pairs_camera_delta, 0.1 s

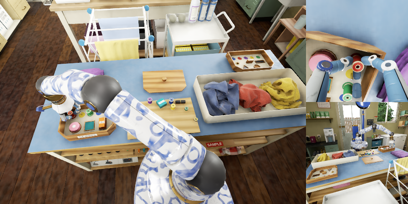R -425 60 783, -13 48 87, 9 -87 49, 19, tips 0 -17 146, 16 9 145, -15 8 146. Base. Camera 737, 0 -54 -84

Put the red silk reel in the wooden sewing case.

position x=+0 y=+2 z=+3 rotation rx=+0.0 ry=-0.1 rz=+0.0 grip=-15 thumb thumb_x=+0 thumb_y=+8 thumb_z=-4 index index_x=-10 index_y=-6 index_z=-5 middle middle_x=+10 middle_y=-5 middle_z=-5 | base forward=+0 left=+0 turn_left=+0.0
